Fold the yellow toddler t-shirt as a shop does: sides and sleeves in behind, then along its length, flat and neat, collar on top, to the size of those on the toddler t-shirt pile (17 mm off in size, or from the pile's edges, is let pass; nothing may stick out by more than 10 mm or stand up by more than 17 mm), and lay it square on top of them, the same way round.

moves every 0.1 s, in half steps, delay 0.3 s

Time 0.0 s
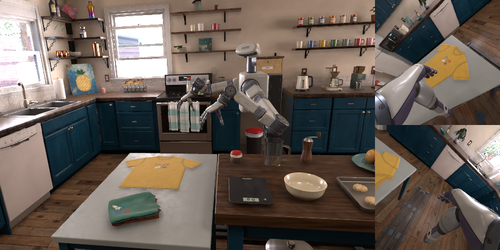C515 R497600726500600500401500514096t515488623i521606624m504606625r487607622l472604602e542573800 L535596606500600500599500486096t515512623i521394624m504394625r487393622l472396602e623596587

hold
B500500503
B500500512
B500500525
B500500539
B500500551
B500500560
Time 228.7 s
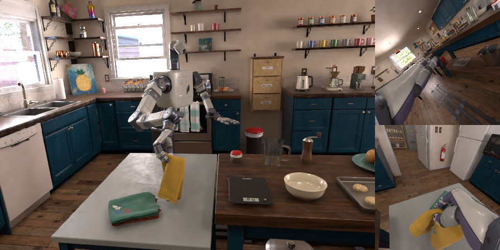C515 R476610515529587459418500442000t515540624i520554625m504555625r488549622l472551609e429588610 L582650746534587463434550557029t556396574i527357597m505346602r482355597l460377585e536579848

hold
hold
hold
R500498500
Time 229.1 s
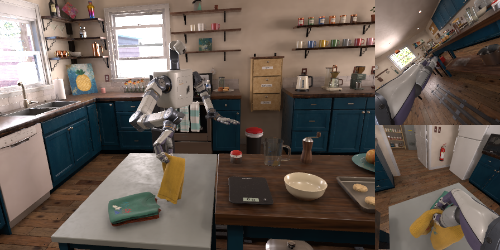C515 R476610515528587459418500443000t515540624i520554625m504555625r488549622l472551609e430588610 L582650746534587463434550557029t556396574i527357597m505346602r482355597l460377585e536579848

L500504500
Re497502495 L500510500e500510500
R500498500e497508493 L500518500e502518500
Re497516493 L500524500e502524500
Re501520494 L500530500e500530500
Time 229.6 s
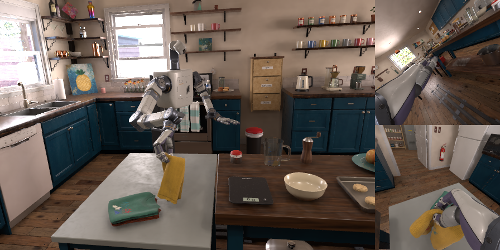C515 R476610515528587459418500443000t515540624i520554625m504555625r488549622l472551609e430588610 L582650746534587463434550557029t556396574i527357597m505346602r482355597l460377585e536579848

Re501524492 L500536500e500536500
Re502526490 L500540500e500540500
Re504528491 L500542500e502544500
Re504530491 L500544500e502544500
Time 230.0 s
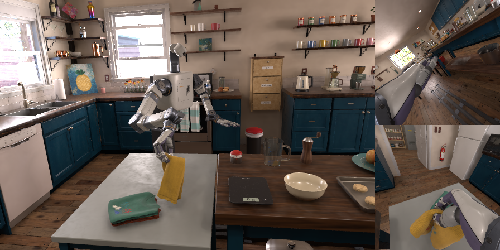C515 R476610515528587459418500443000t515540624i520554625m504555625r488549622l472551609e429591609 L582655746534587463434550557029t556396574i527357597m505346602r482355597l460377585e536584848

Re506530491 L500544500e502544500
Re506528491 L500544500e500542500
Re505524493 L500540500e500540500
R500500500e505522493 L500536500e500536500
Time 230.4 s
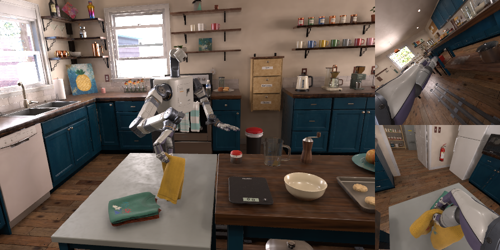C515 R476610515528587459418500443000t515540624i520554625m504555625r488549622l472551609e430596607 L582663746534587463434550557029t556396574i527357597m505346602r482355597l460377585e536592848

Re505520495 L500530500e500530500
Re503514494 L500524500e500522500
L500516502e500516500
R498502500 L500508502
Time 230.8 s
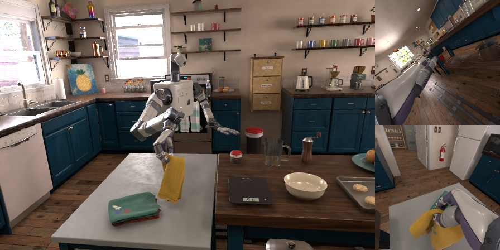C515 R476610515528587459418500443000t515540624i520554625m504555625r488549622l472551609e431602605 L582672746534587463434550557029t556396574i527357597m505346602r482355597l460377585e536600848

hold
hold
hold
hold
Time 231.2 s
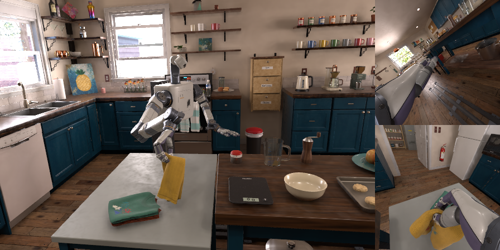C515 R476610515528587459418500443000t515540624i520554625m504555625r488549622l472551609e432604605 L582675746534587463434550557029t556396574i527357597m505346602r482355597l460377585e536604848

hold
hold
R496502499500500498500
R489504496
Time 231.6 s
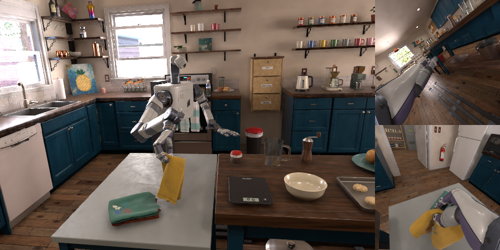C515 R476610515528587459418500443000t515540624i520554625m504555625r488549622l472551609e431604605 L582675746534587463434550557029t556396574i527357597m505346602r482355597l460377585e536604848

R481508492503500496500
R477510492503500494500
R475510491505500495500
R473508491503500494500
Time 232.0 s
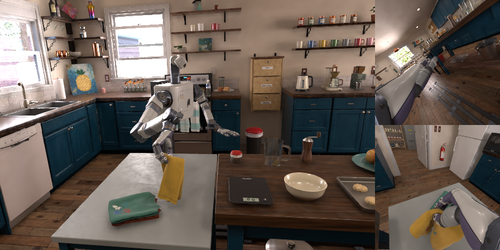C515 R475611514529587459418500443000t515540624i520554625m504555625r488549622l472551609e431604605 L582675746534587463434550557029t556396574i527357597m505346602r482355597l460377585e536604848

R471508491503500494500
R471508491503500494500
R469506490505502495500
R470504488505502493500
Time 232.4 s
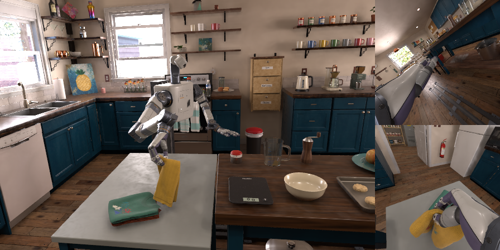C515 R470613513532586461418505443000t515540624i520554625m504555625r488549622l472551609e428604606 L582675746534587463434550557029t556396574i527357597m505346602r482355597l460377585e536604848

R468504488505502493500
R468504488505502493500
R468504488505502493500
R468502488506504491500
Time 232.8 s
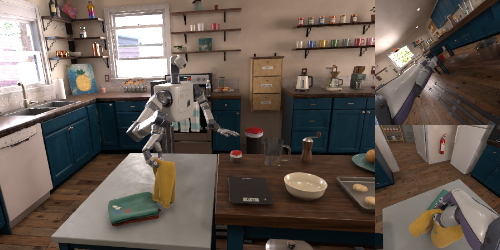C515 R465614511535586463418510444000t515540624i520554625m504555625r488549622l472551609e425603606 L582675746534587463434550557029t556396574i527357597m505346602r482355597l460377585e536604848

R470504488506504491500
R471504491505504493500
R471508491505502493500
R471508491506502491500
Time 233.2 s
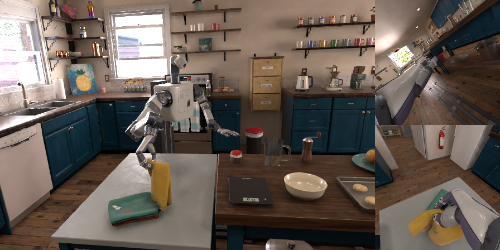C515 R459615509540585466418516445000t515540624i520554625m504555625r488549622l472551609e423602606 L582675746534587463434550557029t556396574i527357597m505346602r482355597l460377585e536604848

R469510490506504491500
R469510490506504491500
R471514491506504491500
R471514491506504489500
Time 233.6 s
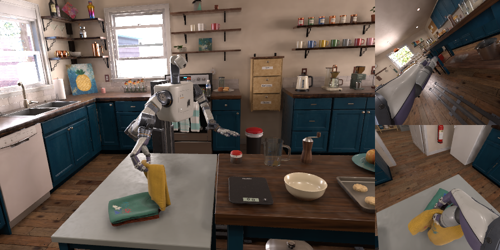C515 R453616507544584469418523448000t515540624i520554625m504555625r488549622l472551609e422601607 L582675746534587463434550557029t556396574i527357597m505346602r482355597l460377585e536604848

R473514491506504489500
R473512491506504491500
R477512494506504491500
R481512494505504493500
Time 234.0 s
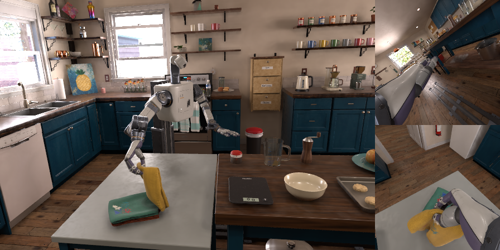C515 R447619505550582471419532452000t514540624i520554625m504555625r488549622l472551609e422601607 L582675746534587463434550557029t556396574i527357597m505346602r482355597l460377585e536604848

R483510495503504494500
R487506496503502496500
R492504499
R498500500500500498500
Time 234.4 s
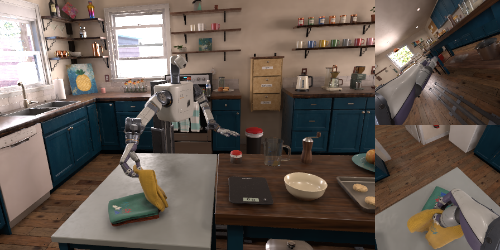C515 R443621504553580473420538455000t514540624i520554625m504555625r488549622l472551609e422600606 L582675746534587463434550557029t556396574i527357597m505346602r482355597l460377585e536604848

hold
hold
hold
hold
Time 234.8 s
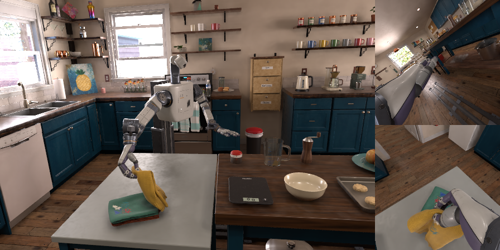C515 R441622503555579473420540456000t514540624i520554625m504555625r488549622l472551609e422600606 L582675746534587463434550557029t556396574i527357597m505346602r482355597l460377585e536604848

hold
R498504500501500496500
R494506499501500492500
R492510499500502488500
R490510498501502486500
R488512498501502482500
R486512497501500482500
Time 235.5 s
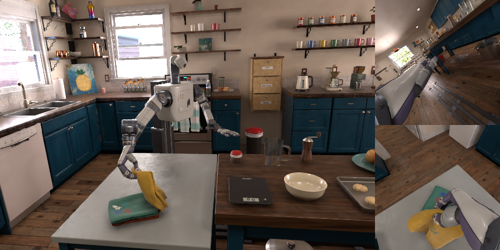C515 R441622503557578473421543456000t514540624i520554625m504555625r488549622l472551609e421600606 L582675746534587463434550557029t556396574i527357597m505346602r482355597l460377585e536604848

R488514498501500482500
R488516498501502482500
R488516498501502484500
R490514498503502486500
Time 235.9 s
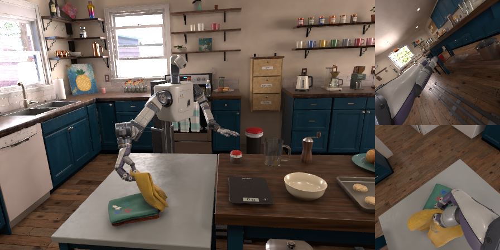C515 R439625503566570473427553457000t514540624i520554625m504554625r488549622l472551609e421601607 L582675746534587463434550557029t556396574i527357597m505346602r482355597l460377585e536604848

R492514499502502490500
R492514499503502492500
R490516498503502492500
R490514498503502492500
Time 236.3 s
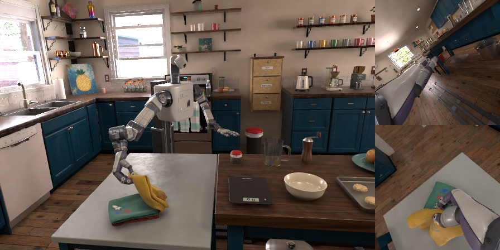C515 R437627502573563473432561458000t514540624i520554625m504554625r488549622l472551609e421602607 L582675746534587463434550557029t556396574i527357597m505346602r482355597l460377585e536604848

R490516498503502494500
R492514499505502495500
R492514499
R492512499503502496500
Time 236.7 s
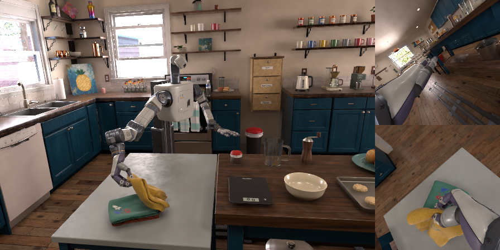C515 R435630502576560473435565460000t514540624i520554625m504554625r488549622l472551609e421602607 L582675746534587463434550557029t556396574i527357597m505346602r482355597l460377585e536604848

R494510499503500496500
R496508499503500496500
R498504500
R498502500
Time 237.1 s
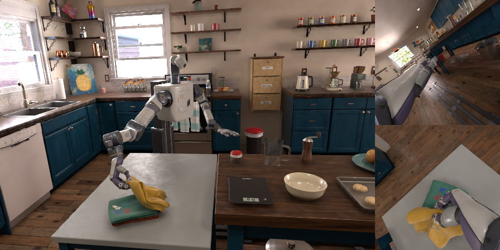C515 R434633502577558474436568463000t514540624i520554625m504554625r488549622l472551609e422600606 L582675746534587463434550557029t556396574i527357597m505346602r482355597l460377585e536604848

hold
hold
hold
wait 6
R496500499
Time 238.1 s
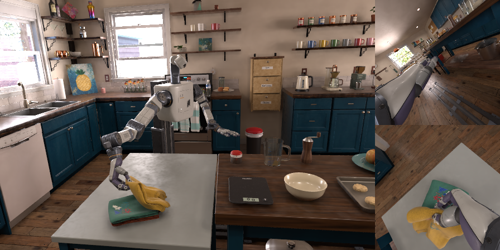C515 R433634502578558475437569463000t514540624i520554625m504554625r488549622l472551609e422599606 L582675746534587463434550557029t556396574i527357597m505346602r482355597l460377585e536604848

R494502499500500502500
R489502496497498504500
R487502496495498507500
R483502495495498507500
R482504497495498507500
R481504494495498507500
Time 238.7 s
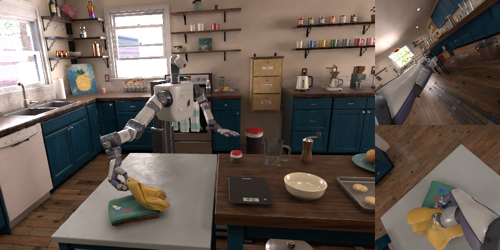C515 R432634501577559475436567462000t514540624i520554625m504554625r488549622l472551609e422599606 L582675746534587463434550557029t556396574i527357597m505346602r482355597l460377585e536604848

R481504494494498509500
R481504494496496509500
R481504494494496509500
R483502495495498507500
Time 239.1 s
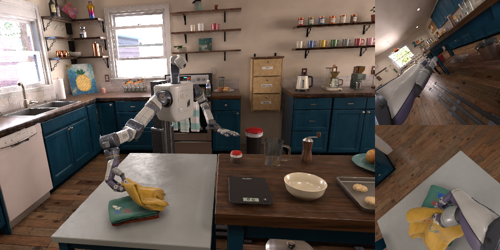C515 R428635500574561473434562459000t514540624i520554625m504554625r488549622l472551609e421599606 L582675746534587463434550557029t556396574i527357597m505346602r482355597l460377585e536604848

R485504495497498506500
R489502496497498506500
R492502497
R494500499
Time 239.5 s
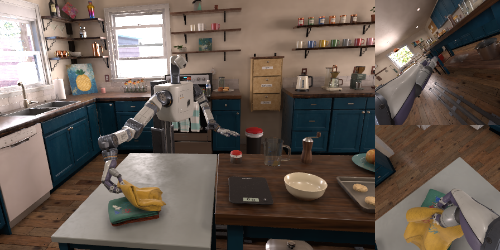C515 R425636499571565473431557455000t514540624i520554625m504554625r488549622l472551609e420598606 L582675746534587463434550557029t556396574i527357597m505346602r482355597l460377585e536604848

hold
hold
hold
hold
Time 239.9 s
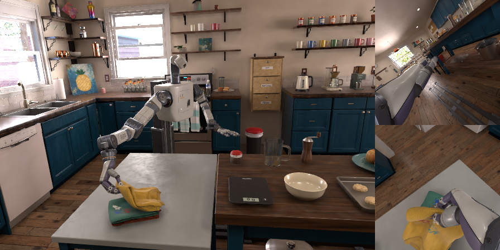C515 R423636499570566473430555454000t514540624i520554625m504554625r488549622l472551609e420597606 L582675746534587463434550557029t556396574i527357597m505346602r482355597l460377585e536604848

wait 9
R498504500500502502500
R496506499499502504500
R494510499499504506500
R492512499501504506500
R492516499501506508500
R490516498501508508500
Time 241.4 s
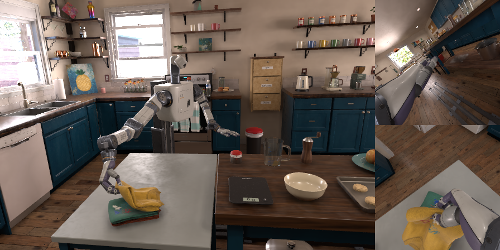C515 R423637499569567472429554455000t514540624i520554625m504554625r488549622l472551609e420598606 L582675746534587463434550557029t556396574i527357597m505346602r482355597l460377585e536604848

R490518498500508510500
R490518498502508511500
R490520498502506511500
R490518498503508509500
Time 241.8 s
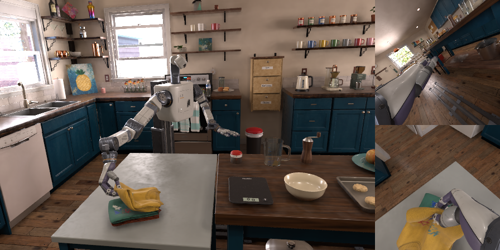C515 R421640498564570470425551458000t514540624i520554625m504554625r488549622l472551609e420599606 L582675746534587463434550557029t556396574i527357597m505346602r482355597l460377585e536604848

R490516498501506508500
R492514499501506508500
R492512499501504506500
R494508499501504504500
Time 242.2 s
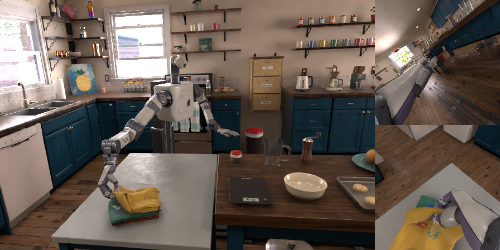C515 R418643498558575468420546462000t514540624i520554625m504554625r488549622l472551609e421599606 L582675746534587463434550557029t556396574i527357597m505346602r482355597l460377585e536604848

hold
hold
hold
hold
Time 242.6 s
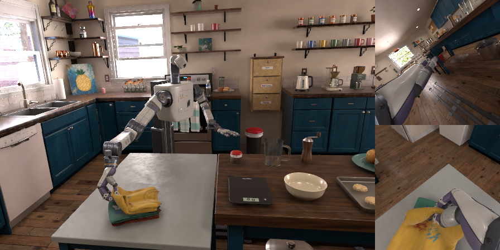C515 R417646497554577466417543465000t514540624i520554625m504554625r488549622l472551609e422599606 L582675746534587463434550557029t556396574i527357597m505346602r482355597l460377585e536604848

R500502500
hold
hold
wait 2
R498502500500502500500
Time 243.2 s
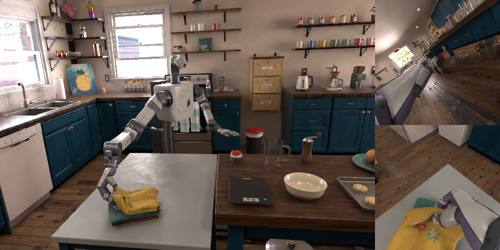C515 R417646497553577466416542465000t514540624i520554625m504554625r488549622l472551609e422599606 L582675746534587463434550557029t556396574i527357597m505346602r482355597l460377585e536604848

R494504499502504498500
R492506499503506496500
R490506498503506496500
R492508499502504498500
R492506499504504499500
Rt502511496i500493497m500497498r500502500l500502500
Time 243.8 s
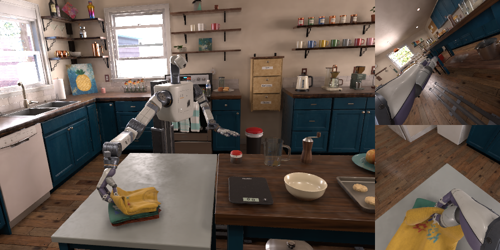C515 R416647497553577466416544468000t514540624i520554625m504554625r488549622l472551609e423598605 L582675746534587463434550557029t556396574i527357597m505346602r482355597l460377585e536604848

Rt501501499i500501499m500502499r500508500l500506500
R498498500500500502500t501494500i500505500m500505500r500508500l502507500
Rt500492500i500506500m500506500r500510500l500509500
R498496500498500502500t500490501i500508500m500507500r500509500l500507500
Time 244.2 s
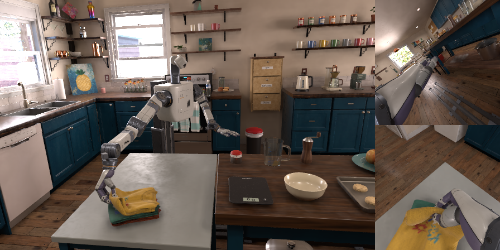C515 R414648497554577466416546471000t514540624i521554625m504554625r488549622l472551609e425594603 L582675746534587463434550557029t556396574i527357597m505346602r482355597l460377585e536604848

R500496500498500502500t500493501m500506500r500508500l500508500
R500496500500500502500t500495500i500505500m500505500r500506500l500508500
R500496498500500502500t500495500i500505500m500506500r500506500l500508500
R498496498500500502500l500506500
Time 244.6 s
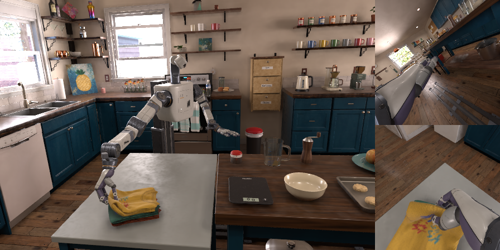C515 R414648497553578465415544471014t515533624i521561625m504561625r488560622l472561609e425595603 L582675746534587463434550557029t556396574i527357597m505346602r482355597l460377585e536604848

R498498500499500504500t500495500i500505500m500505500r500505500l500506500
R498496500t500496500i500504500m500504500r500504500
Rt500494500i500505500m500505500r500506500l500505500
R500494500498500502500i500504500l500504500
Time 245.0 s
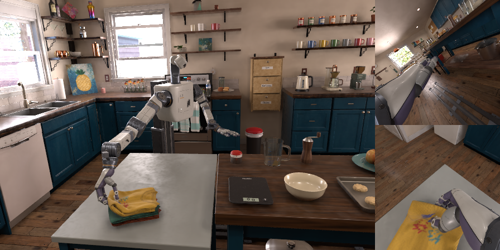C515 R414647497552578465415543470027t515526624i521568625m504568625r488568622l472570609e424595604 L582675746534587463434550557029t556396574i527357597m505346602r482355597l460377585e536604848

R500494500497500504500t500494500i500505500m500505500r500505500l500505500
R500494500499500504500i500504500l500504500
R500496500499500504500t500495500i500505500m500505500r500505500l500505500
R500496500t500496500i500504500m500504500l500504500
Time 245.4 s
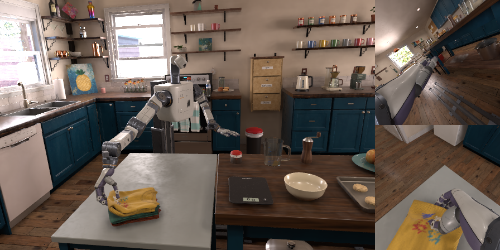C515 R414646497550579465414542470038t515520624i521573625m504573625r488574622l472576609e424596604 L582675746534587463434550557029t556396574i527357597m505346602r482355597l460377585e536604848

R500496500499500504500t500495500i500505500m500505500r500505500l500505500
R500494500t500496500i500504500m500504500r500504500l500504500
R500496500499500504500t501495500i500505500m500505500r500505500l500504500
R498496500t501495500i500504500m500504500r500504500l501501500
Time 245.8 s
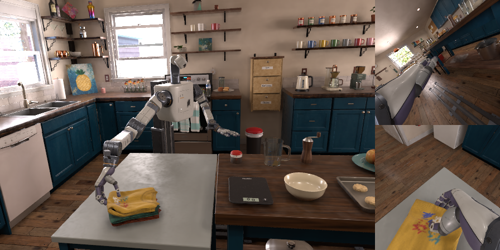C515 R414645497548580464413539470049t515515624i521579625m504579625r488579622l472582609e423597605 L582675746534587463434550557029t556396574i527357597m505346602r482355597l460377585e536604848

R500498500498500502500t500495500i500504500m500505500r500505500l500503500
R500496500498500502500t500495500i500504500m500504500r500504500l501501500
Rt500497500
Rl500502500
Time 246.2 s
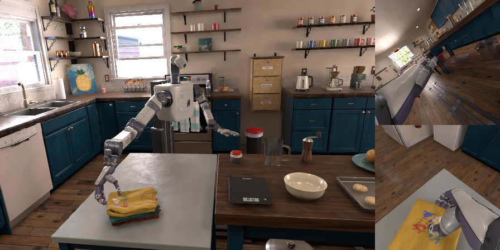C515 R413644497547581464412537470059t515510624i521584625m504584625r487584622l472587609e422598605 L582675746534587463434550557029t556396574i527357597m505346602r482355597l460377585e536604848

Rl500501500
Rl500501500
Rl500501500
hold
R500496502500500502500
R502488502501500506500l500501500
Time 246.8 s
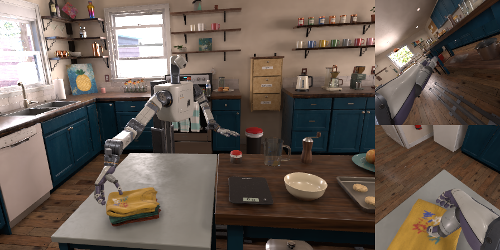C515 R413644496546581463412536469068t515505624i521588625m504588625r487589622l473590609e422599606 L582675746534587463434550557029t556396574i527357597m505346602r482355597l460377585e536604848

R501478504501498508500
R503470505502498513500
R504468509501498514500e481496505
R504468509501498514500
R504474509499496514500t500501500i500499500m500499500r500499500l500499500
